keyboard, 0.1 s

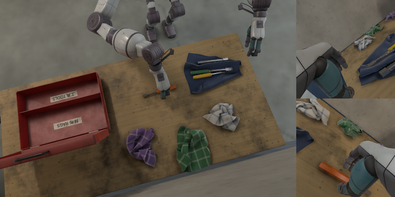R 39 1182 422, -2 100 0, 27 1 -96, 45, tips 21 25 153, 30 90 155, 5 90 154. L 525 1121 631, -1 92 -39, 2 39 92, 59, tips 21 -18 153, 30 -98 155, 6 -98 154. Base. Camera 2020, -3 96 29, 100 4 0

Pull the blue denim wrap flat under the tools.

L> a6 f7 s6 k1 e1
